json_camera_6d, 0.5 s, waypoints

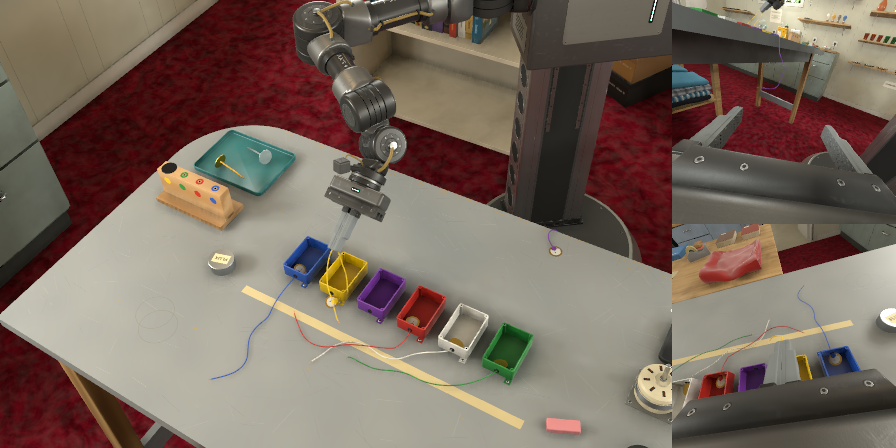R 1 39 1442, -42 91 -3, -83 -37 42, 0. L 782 49 1661, -98 9 20, 8 -72 69, 110. Camera 2062, -8 -67 -73
{"right": {"position": [0.001, 0.039, 1.442], "rotation": [-0.373, -0.206, -0.905, -0.828, -0.366, 0.425], "gripper": 0.000}, "left": {"position": [0.782, 0.049, 1.661], "rotation": [-0.206, -0.690, -0.693, 0.076, -0.718, 0.692], "gripper": 0.110}}

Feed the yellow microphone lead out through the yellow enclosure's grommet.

{"right": {"position": [0.001, 0.036, 1.446], "rotation": [-0.370, -0.215, -0.904, -0.828, -0.364, 0.426], "gripper": 0.000}, "left": {"position": [0.783, 0.050, 1.661], "rotation": [-0.206, -0.690, -0.693, 0.076, -0.718, 0.692], "gripper": 0.110}}
